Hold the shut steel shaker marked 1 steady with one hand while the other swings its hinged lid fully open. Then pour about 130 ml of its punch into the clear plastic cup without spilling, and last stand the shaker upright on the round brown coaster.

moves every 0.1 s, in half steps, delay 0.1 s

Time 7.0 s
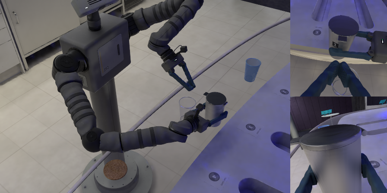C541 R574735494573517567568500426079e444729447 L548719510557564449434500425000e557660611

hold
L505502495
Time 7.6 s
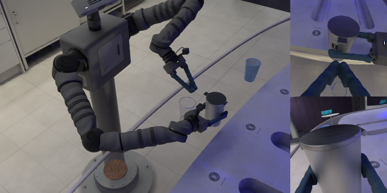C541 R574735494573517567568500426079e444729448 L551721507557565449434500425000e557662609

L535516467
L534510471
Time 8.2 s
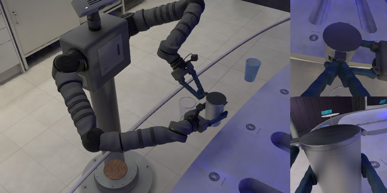C541 R574735494573517567568500426079e444729448 L559724499557565450434500424000e558666605

L508486494
L503480497
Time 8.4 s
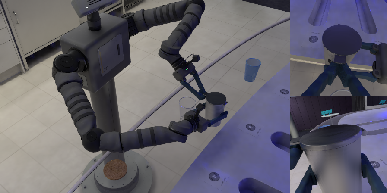C541 R574735494573517567568500426079e444729448 L560723499558565450434500424000e558666605

L500474498
L502468499
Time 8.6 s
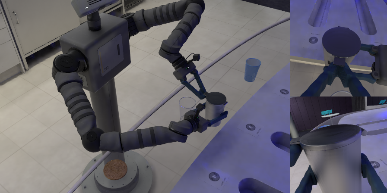C541 R574734494573517567568501426079e444729447 L560721498557565450434500425000e558665605

L505460497
L511446490
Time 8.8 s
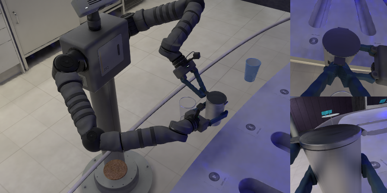C541 R574734494572518567568501426079e444729447 L560718498558565450434500425000e557663606

L516444485
L524442477
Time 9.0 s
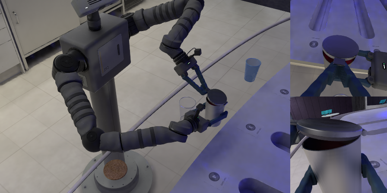C541 R574735494573517567568500426079e444729448 L562712497558565450434500425000e557661606

L534446471
L543452465
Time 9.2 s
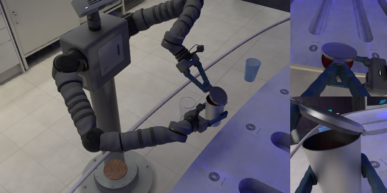C541 R574735494573518567568500426079e444729448 L564707494557565450434500425000e556659605

L549462460
L552476457
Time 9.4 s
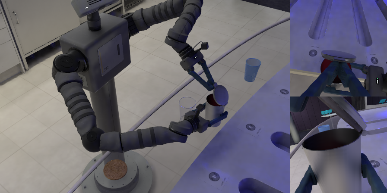C541 R574735494572518567568501426079e444729448 L569703491558565450434500425000e555659604

L549486458
L544494463
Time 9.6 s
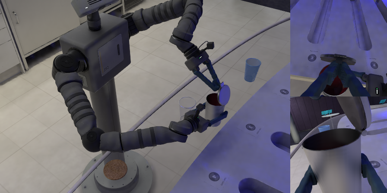C541 R574735494573517567568500426079e444729448 L573702487557565450434500425000e554659601

L536498470
L528504476
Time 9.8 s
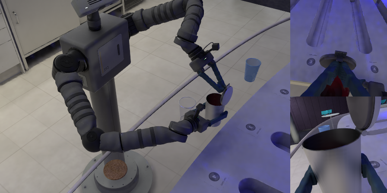C541 R574735494573517567568500426079e444729448 L577701484557565450434500425000e554660599

L523506481
L516506485
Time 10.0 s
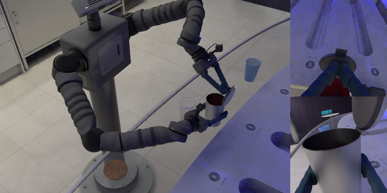C541 R574735494573517567568500426079e444729448 L579702482557565450434500424000e554661597

hold
L495500505
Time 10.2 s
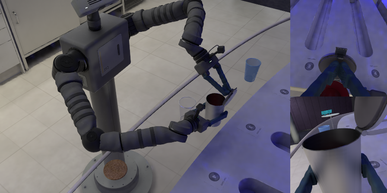C541 R574735494572517567568501426079e444729448 L580702481557565450434500425000e554662596

L481494518
L458488537e503488530
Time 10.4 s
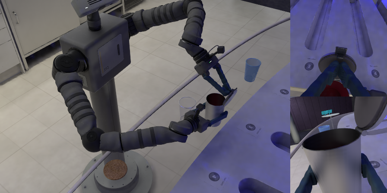C541 R574735494573517567568500426079e444729448 L579702482558565450434500425000e554661597

L438482553
L422476566
